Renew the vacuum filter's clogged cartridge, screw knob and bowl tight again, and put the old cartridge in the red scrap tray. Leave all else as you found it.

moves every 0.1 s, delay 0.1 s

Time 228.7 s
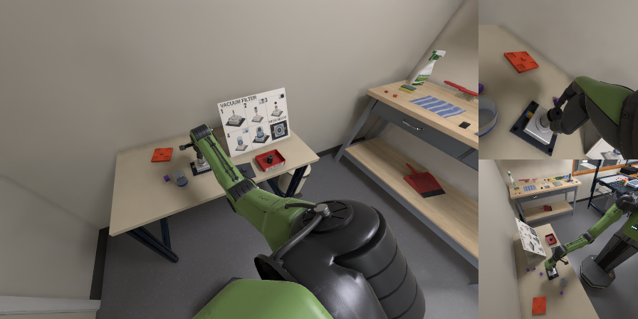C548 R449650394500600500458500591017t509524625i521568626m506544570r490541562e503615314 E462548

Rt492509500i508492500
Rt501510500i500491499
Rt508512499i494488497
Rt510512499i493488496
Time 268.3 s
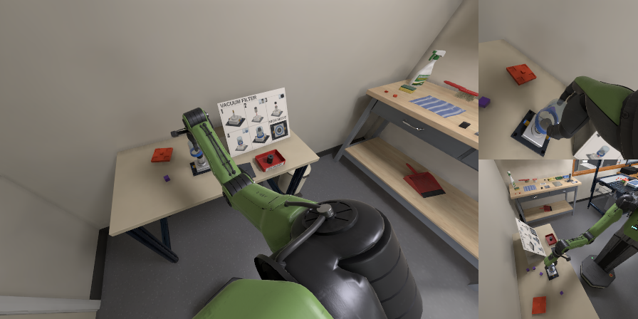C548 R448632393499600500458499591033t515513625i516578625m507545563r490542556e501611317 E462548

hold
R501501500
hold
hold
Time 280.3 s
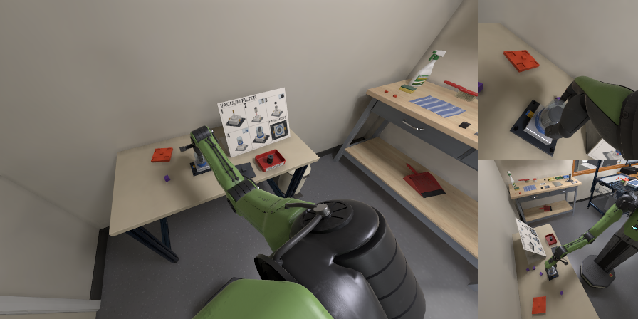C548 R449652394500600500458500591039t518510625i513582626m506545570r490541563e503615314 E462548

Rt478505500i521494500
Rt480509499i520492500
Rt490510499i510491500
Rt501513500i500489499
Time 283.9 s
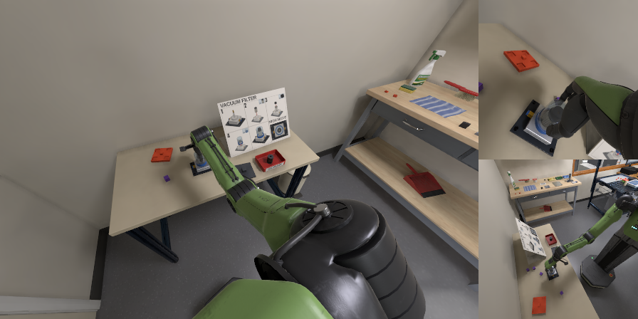C548 R449652394500600500458500591033t518514625i514578625m506545570r490541563e503615314 E462548

Rt499496500i500504500
Rt493497500i507502500
Rt483501500i516498500
Rt478506500i522494500
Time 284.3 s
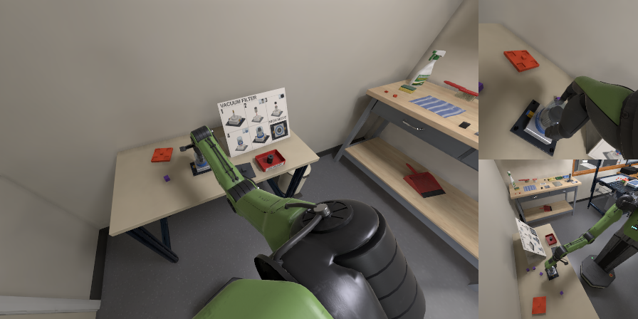C548 R449652394500600500459500591040t513509625i518582626m506545570r490541563e503615314 E462548

Rt481509499i518492500
Rt492510499i508491499
Rt503513501i498488499
Rt508517501i492486498
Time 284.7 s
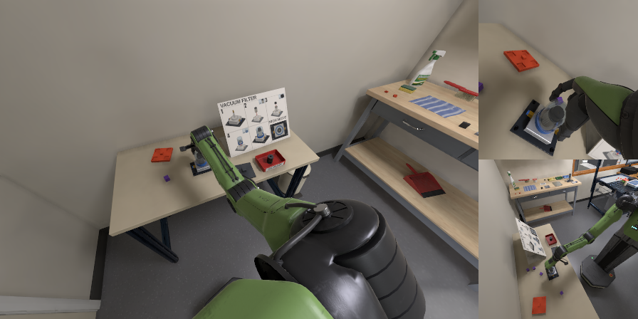C548 R450652394500600500459500591027t493517624i538572625m506545570r490541563e503615314 E462548

Rt511513501
Rt511512501i492488498
Rt512509501i491489498
Rt512509500i489490498
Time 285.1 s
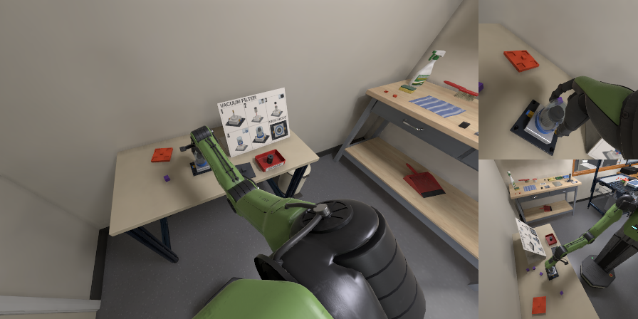C548 R449651394500600500459500591025t497519625i536572626m506545570r490541563e503615314 E462548

Rt514509499i489490497
Rt515510498i489489497
Rt515511498i489489497
Rt514513498i490488498
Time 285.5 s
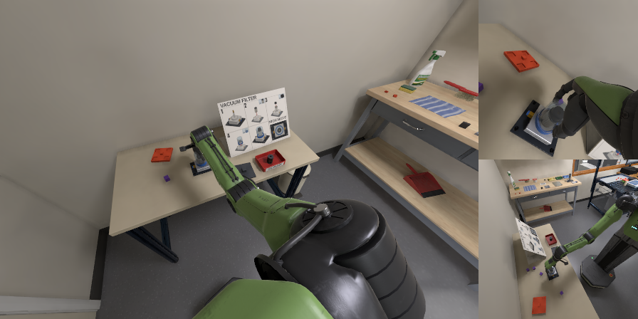C548 R449652394500600500458500591032t507514625i524577626m506545570r490541563e503615314 E462548

Rt512514498i493487498
Rt505500500i495500500
Rt502497500i497502500
Rt501495500i499503500
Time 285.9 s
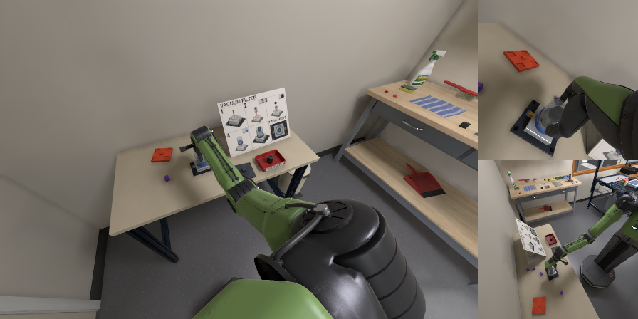C548 R449652394500600500458500591035t518513625i514580625m506545570r490541563e503615314 E462548

Rt496497500i504503500
Rt487499500i513500500
Rt479505500i520495500
Rt479508499i520492500
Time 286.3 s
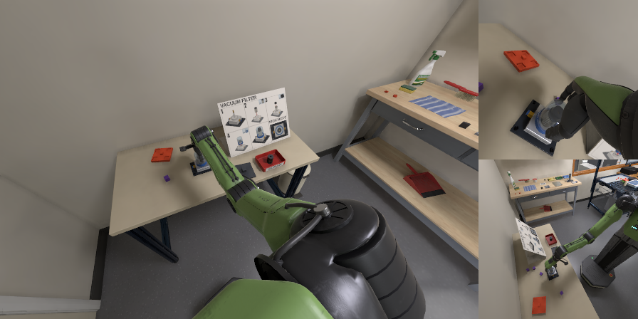C548 R449652394500600500459500591039t509509625i522582626m506545570r490541563e503615314 E462548

Rt487510499i512491500
Rt498512500i501489499
Rt506515501i494487498
Rt509517501i492486498
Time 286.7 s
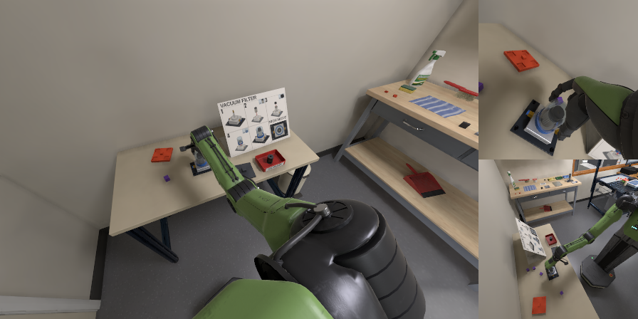C548 R449651394500600500459500591026t493517624i538572625m506545570r490541563e503615314 E462548

Rt511512501i492488498
Rt512510501i491489498
Rt513508500i490489497
Rt514509499i489490497
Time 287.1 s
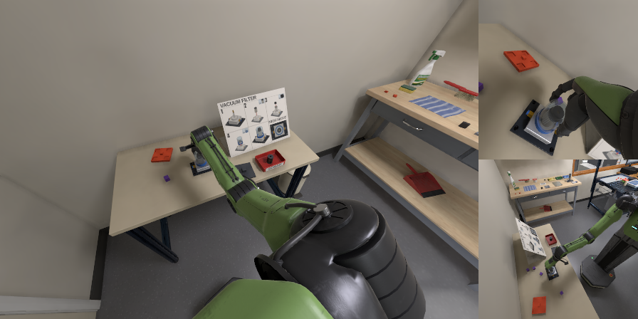C548 R449651394500600500459500591025t498519625i534573626m506545570r490541563e503615314 E462548

Rt515510499i489490497
Rt516511499i489489498
Rt515512498i490488498
Rt513513498i492487498
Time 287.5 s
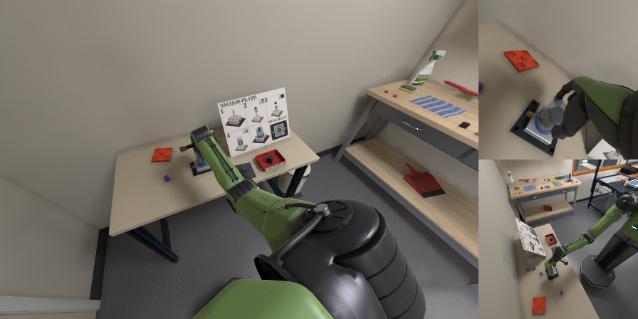C548 R449652394500600500458500591032t509514625i522578626m506545570r490541563e503615314 E462548

Rt510514498i495486498
Rt503498500i496501500
Rt501496500i498504500
Rt498496500i501503500
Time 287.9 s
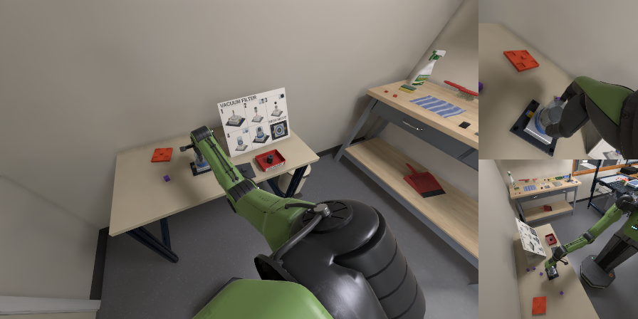C548 R449652394500600500458500591035t518512625i513580625m506545570r490541563e503615314 E462548

Rt491498500i509501500
Rt482502500i518497500
Rt478507499i522493500
Rt483509499i516491500
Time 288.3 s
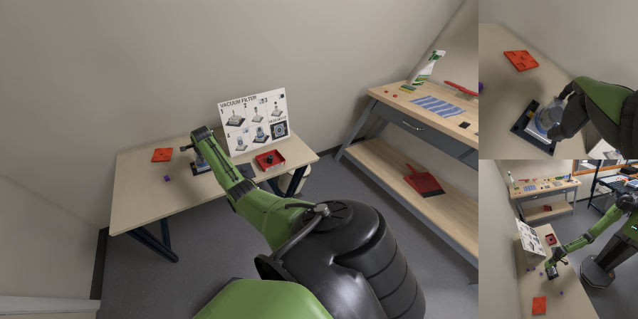C548 R449652394500600500459500591037t504510625i527580626m506545570r490541563e503615314 E462548

Rt494511500i506490500
Rt504513501i496488499
Rt509516501i492487498
Rt512513502
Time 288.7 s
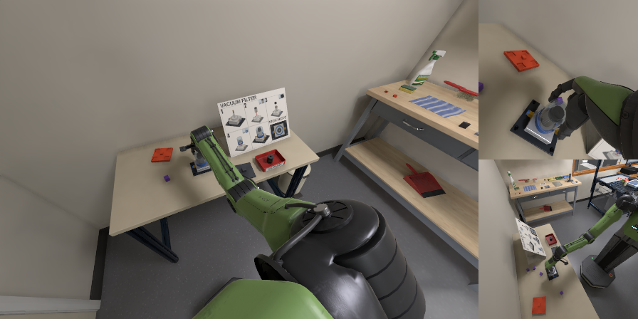C548 R449651394500600500459500591025t493519624i538572626m506545570r490541563e503615314 E462548

Rt512510501i492488497
Rt512509500i490489497
Rt513509499i489490497
Rt514509499i488490497
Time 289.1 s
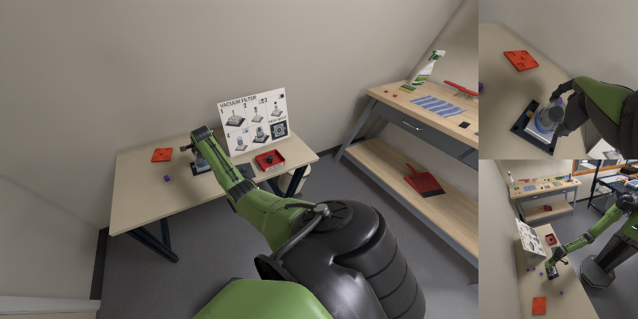C548 R449652394500600500459500591026t499518625i533574626m506545570r490541563e503615314 E462548

Rt515510499i488489498
Rt515512499i489488498
Rt514513498i491487498
Rt511514498i494486498
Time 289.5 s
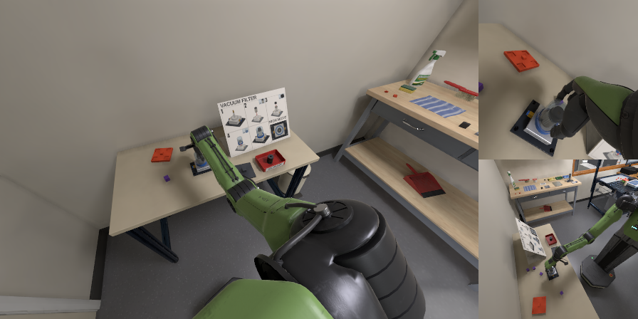C548 R449652394500600500458500591033t511514625i519578626m506545570r490541563e503615314 E462548

Rt505500500i496500500
Rt502497500i498503500
Rt500496500i500503500
Rt494497500i505502500
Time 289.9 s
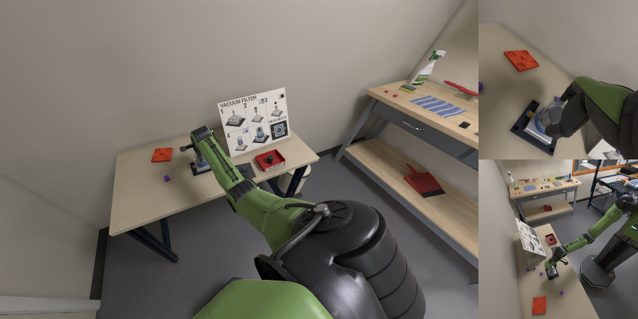C548 R449652394500600500458500591037t518511625i513581626m506545570r490541563e503615314 E462548

Rt485500500i514499500
Rt478505500i521494500
Rt480509499i520492500
Rt489510499i510491499
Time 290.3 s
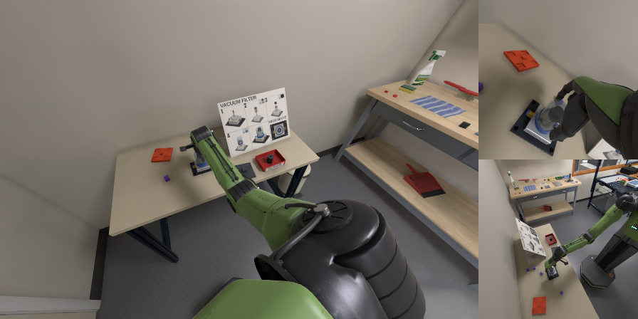C548 R449652394500600500459500591035t499512625i532579626m506545570r490541563e503615314 E462548

Rt501513500i500489499
Rt508516501i493486498
Rt512513502i492487498
Ri492488498
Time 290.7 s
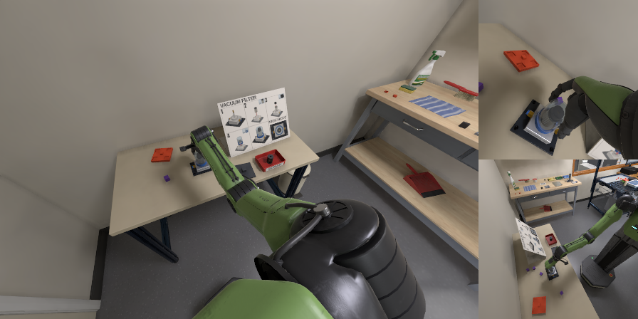C548 R450651394500600500459500591023t494520624i537572625m506545570r490541563e503615314 E462548

Rt512509501i491489498
Rt513509500i490489498
Rt514509499i488490497
Rt515510499i488490497
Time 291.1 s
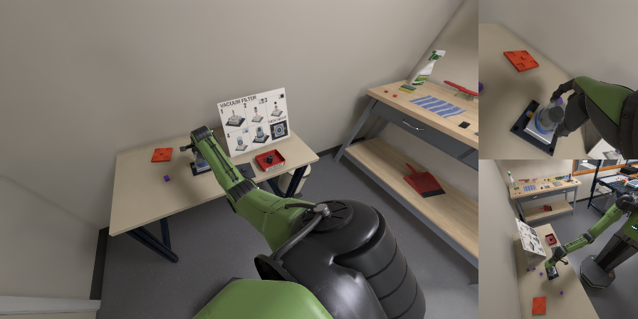C548 R449651394500600500459500591027t500517625i532574626m506545570r490541563e503615314 E462548

Rt516511498i489489497
Rt515513498i491488498
Rt513514498i493486498
Rt506500500i494499500
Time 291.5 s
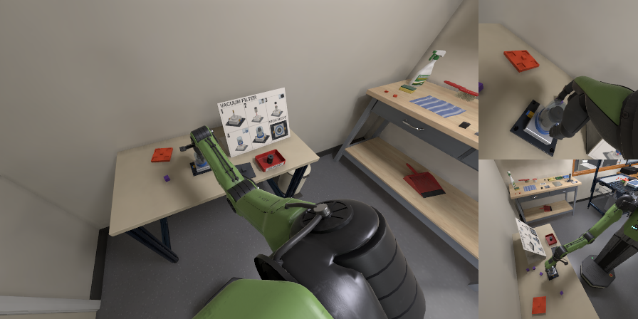C548 R449652394500600500458500591034t513513625i518579625m506545570r490541563e503615314 E462548

Rt503498500i497501500
Rt501496500i498503500
Rt498497500i502502500
Rt489499500i510501500
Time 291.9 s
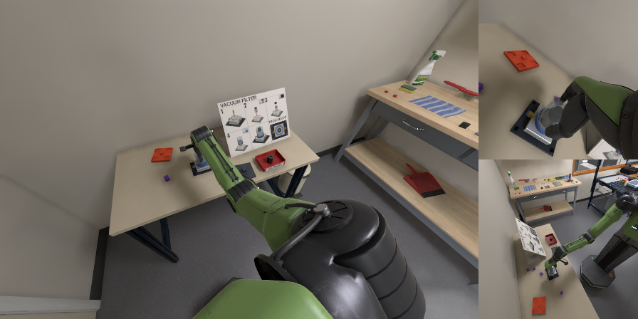C548 R449652394500600500458500591038t518510625i513581625m506545570r490541563e503615314 E462548

Rt480503500i519496500
Rt478508499i521492500
Rt486510499i515491500
Rt497512500i504490499
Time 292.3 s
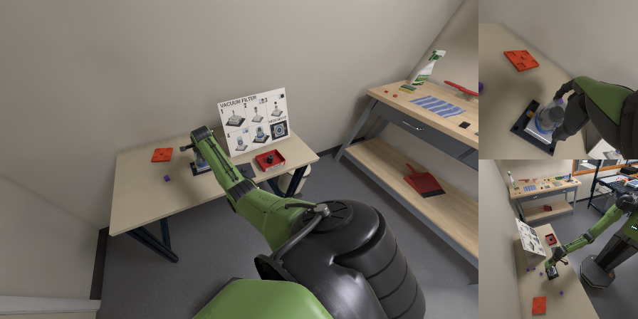C548 R449652394500600500459500591032t495514625i535576626m506545570r490541563e503615314 E462548

Rt506514501i496487498
Rt509516501i492486498
Rt511512501i492488498
Rt511509501i491489498
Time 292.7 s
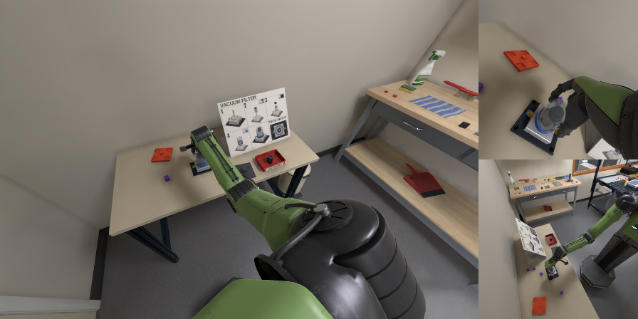C548 R450651394500600500459500591023t495521625i538572625m506545570r490541563e503615314 E462548

Rt513508500i490489497
Rt513509499i489490497
Rt514509499i488490497
Rt515511499i488489498
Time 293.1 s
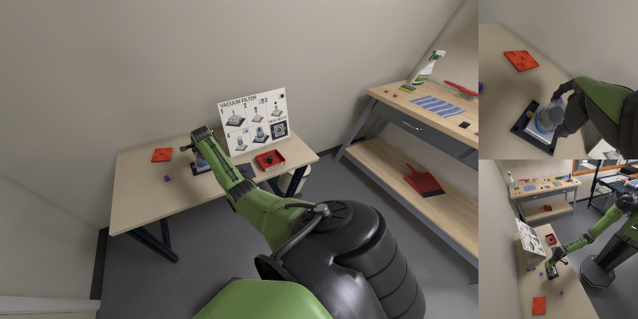C548 R449652394500600500458500591029t501516625i530575625m506545570r490541563e503615314 E462548

Rt515512499i489488498
Rt514514498i492487498
Ri495486498
Rt504512498i498488498
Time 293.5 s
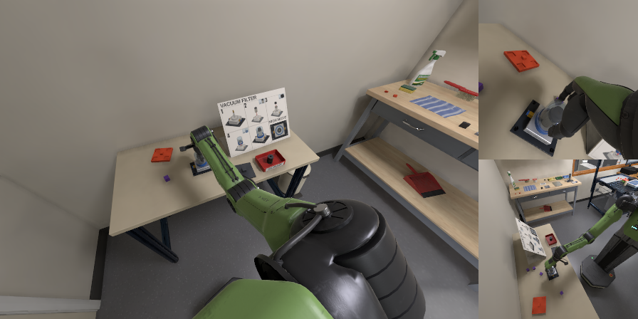C548 R449652394500600500458500591034t515513625i516579626m506545570r490541563e503615314 E462548

Rt502503499i499496499
Rt501496500i499503500
Rt501496500i499503500
Rt500497500i500502500
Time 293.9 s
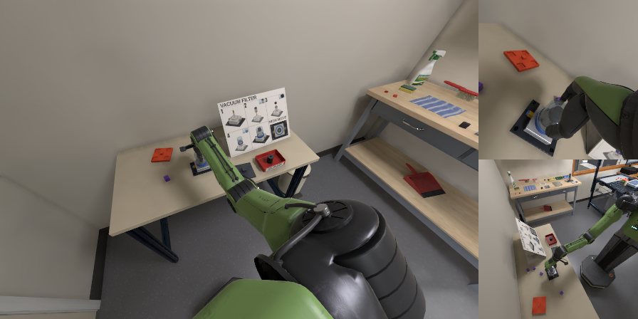C548 R449652394500600500458500591037t518511625i513581625m506545570r490541563e503615314 E462548

Rt498498500i501501500
Ri502501500
Rt501500500i499500500
Rt500501500i500501500m500499501r500500501
Rt498501500i501501500m500499504r500499503
Rr500499503
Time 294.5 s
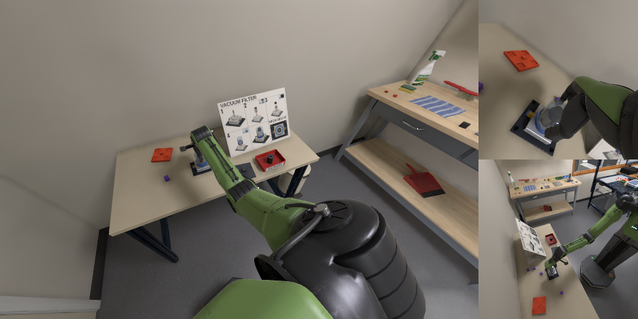C548 R449652394500600500459500591040t517509625i514583625m506544572r490541564e503615314 E462548

Rt499504500i501495500
Rt500504500
Ri500495500
Rt500499500i500499500
Rt500506499i501493499m500500499r500500499
Rt500514498i501486498m500500497r500500497
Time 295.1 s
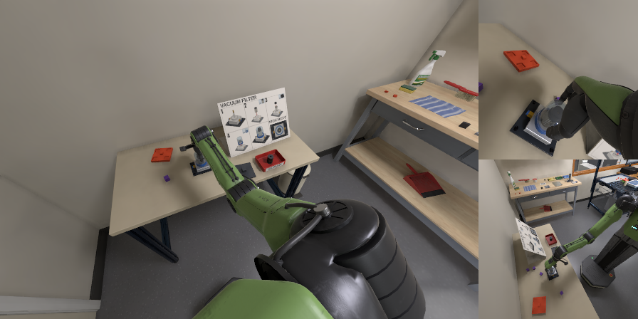C548 R449652394500600500459500591034t515512624i515579625m506544574r490540565e503615314 E462548

Rt501517498i502482498
Rm500500497r500500497
Rt501518498i501481497m500500497r500500497
Rm500500497
Rm500500497r500500497
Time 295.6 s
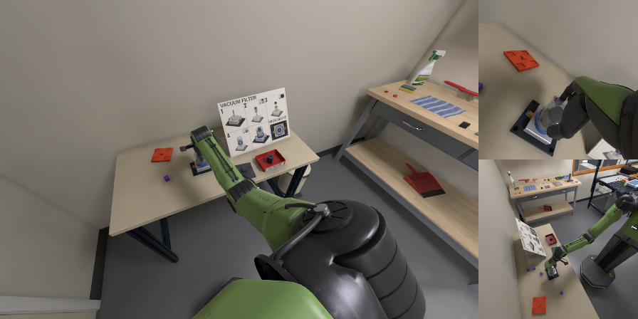C548 R449652394500600500459500591033t515513624i515578625m506544569r490540561e503615314 E462548

hold
Rm500500497r500501497
hold
Rm500500497r500501498
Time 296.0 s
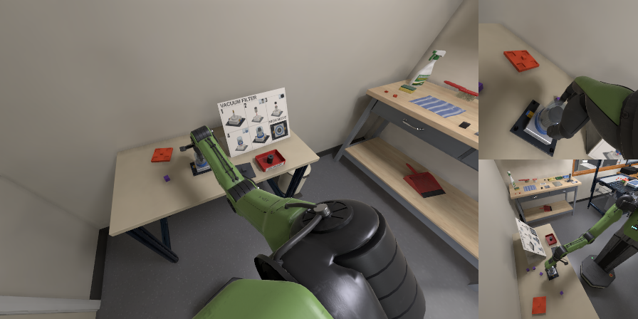C548 R449652394500600500458500591033t515513624i514578625m506544566r490541558e503615314 E462548

hold
hold
Rm500501499r500502499
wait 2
Rt501515498i502486498m500500501r500499501
Rt500499500i500501500m500499502r500499502
Rt499495500i501505500m500499503r500499503
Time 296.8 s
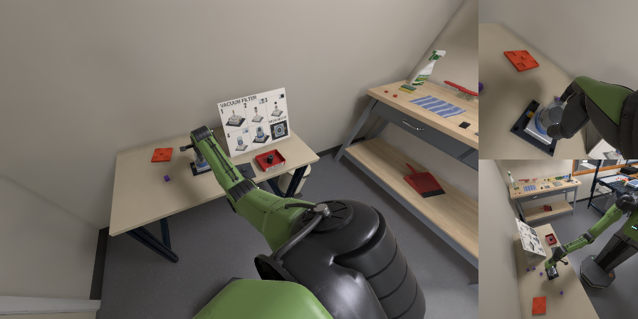C548 R449652394500600500458500591034t515513624i515579625m506545564r490543556e503615314 E462548

Rt493496500i506503500m500500503
Rt485500500i515499500r500499502
Rt480506500i520494500m500500502
Rt483508499i517492500r500500502
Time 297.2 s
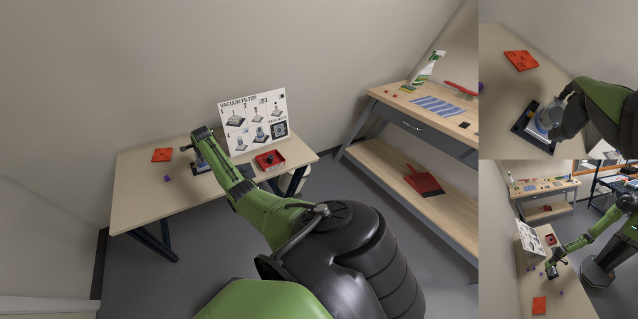C548 R449652394500600500459500591038t504510625i526581625m506544567r490541559e503615314 E462548

Rt493511500i506490500m500500502
Rt505516501i496485498
Rt512520501i491482496
Rt516516502i490483496
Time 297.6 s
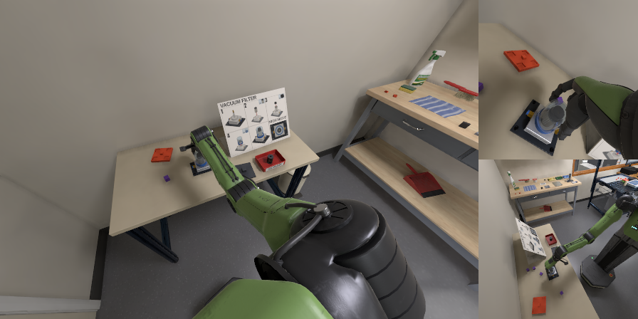C548 R450651394500600500459500591025t493519624i537572625m506544569r490542561e503615314 E462548

Ri490484496m500500501r500499501
Rt515513500i489484496
Rt515514499i489484496
Rt516515498i489484495
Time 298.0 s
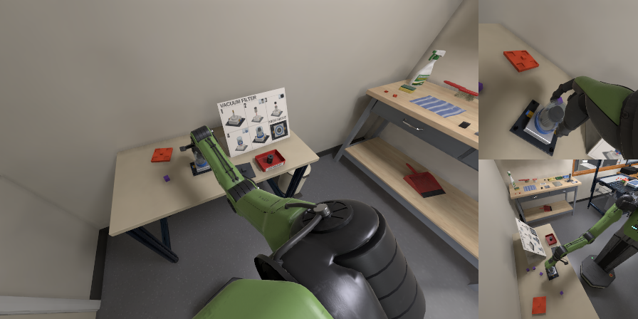C548 R449651394500600500459500591026t498519625i532574626m506544570r490541562e503615314 E462548

Rt516516497i489484495
Rt516517497i490483496
Rt515519496i492482496
Rt513520497i495481497
